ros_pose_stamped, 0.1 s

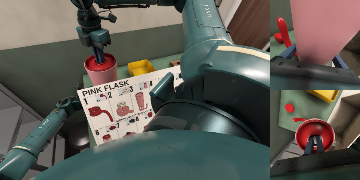R 437 -285 277, 0 0 -100, -100 -9 0, 11. L 437 -285 83, -18 -96 -21, -98 19 0, 107. Base. Head -51 48. Camera 78 -61 542, 42 -52 -75, -78 -62 0
right_pose: {position: {x: 0.4374, y: -0.2853, z: 0.2770}, orientation: {x: 0.737, y: -0.676, z: 0.000, w: 0.001}}
right_gripper: {position: 0.0107}
left_pose: {position: {x: 0.4372, y: -0.2853, z: 0.0829}, orientation: {x: 0.495, y: -0.601, z: 0.402, w: 0.483}}
left_gripper: {position: 0.1065}
base: {forward: 0.0000, left: 0.0000, turn_left: 0.000}
head: {pan: -0.897, tilt: 0.843}

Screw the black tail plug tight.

right_pose: {position: {x: 0.4381, y: -0.2860, z: 0.2770}, orientation: {x: 0.680, y: -0.733, z: 0.002, w: 0.001}}
right_gripper: {position: 0.0000}
left_pose: {position: {x: 0.4369, y: -0.2858, z: 0.0827}, orientation: {x: 0.495, y: -0.602, z: 0.401, w: 0.481}}
left_gripper: {position: 0.0966}
base: {forward: 0.0000, left: -0.0001, turn_left: 0.000}
